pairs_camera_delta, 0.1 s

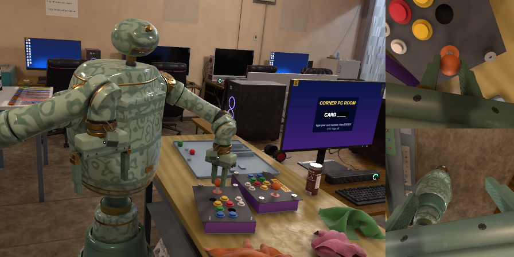R -216 126 795, -6 96 28, -73 15 -67, 110. L 98 203 1266, -7 96 27, -78 -22 59, 30. Base. Camera 1463, 7 -96 -27

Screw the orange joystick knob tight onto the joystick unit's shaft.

L: position x=+0 y=+0 z=+0 rotation rx=+0.0 ry=-0.8 rz=-0.2 grip=-30 | base forward=+0 left=+0 turn_left=+0.0
